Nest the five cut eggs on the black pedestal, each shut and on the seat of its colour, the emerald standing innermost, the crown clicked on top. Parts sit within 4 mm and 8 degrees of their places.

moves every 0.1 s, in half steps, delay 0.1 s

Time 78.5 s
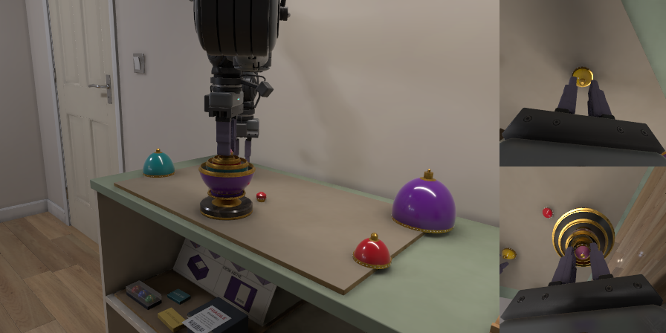C515 R488551458500600500477500403027e497488373 L494575525500600500600500494023e457445552

R500504500 L499518498
L500510500
R500500500
L500500500
R500500500500500500505 L500500500500500500486
R500500500 L500500500
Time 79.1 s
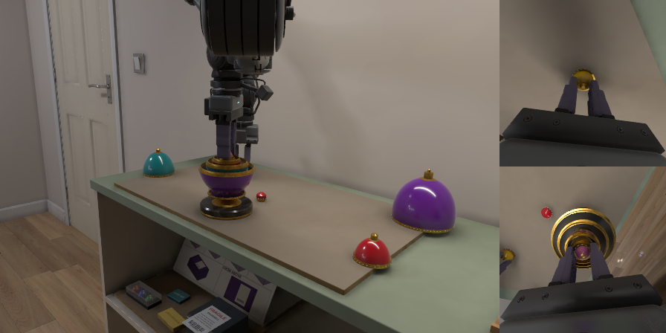C515 R488552458500600500477500403027e499488373 L494578524500600500600500494023e457448550

hold
hold
hold
hold
R502496499 L502496499
R505474497 L499478488
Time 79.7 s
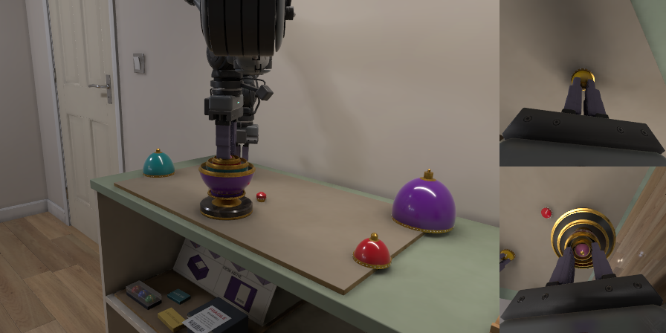C515 R488552458500600500477500403032e499488373 L494578524500600500600500494011e457448550

R515454487500500500491 L497456475
R539466465 L494446450
R566490444 L494444429
R580510434 L493448414e519490496
R578524438 L492450415e528494490
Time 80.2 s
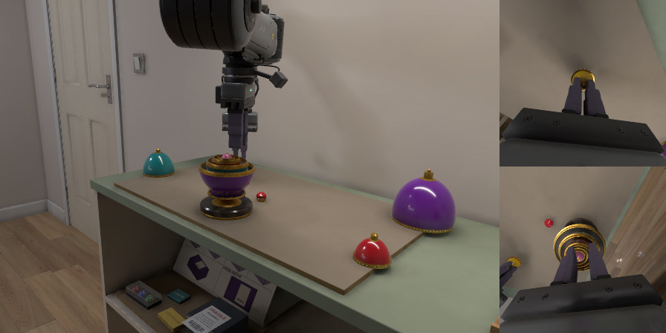C515 R499546449500600500477500403023e488485364 L493565511500600500600500494011e458443553

R578530438 L492452415
R577530436 L492454413
R577530436 L491454411
R578530438 L491454414
R576530437 L491454414
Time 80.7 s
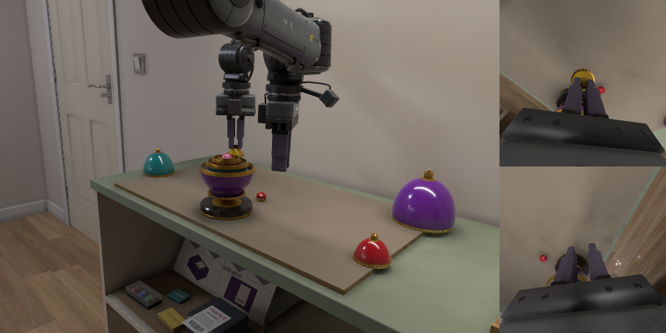C515 R521554432500600500477500403023e488483356 L491552487500600500600500494011e467445546

R576530437 L492454413e553508450
R578530438 L492454413
R578530438 L493458414
R576530437e539490480 L492472425e554500438
R576528437e539490482 L493486441e550488446
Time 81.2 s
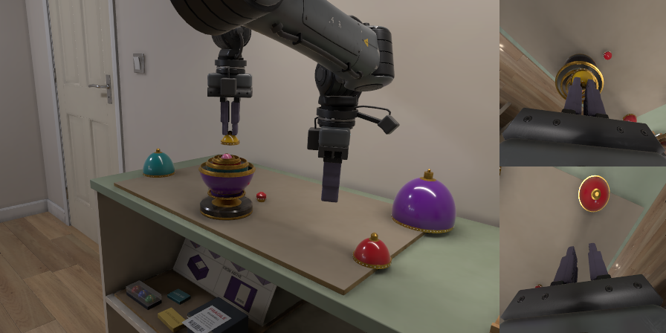C515 R542563414500600500477500403023e498481350 L489540463500600500600500494011e482447531

R565524450 L497496471e529490468
R550520460
R527512479
hold
L500500500
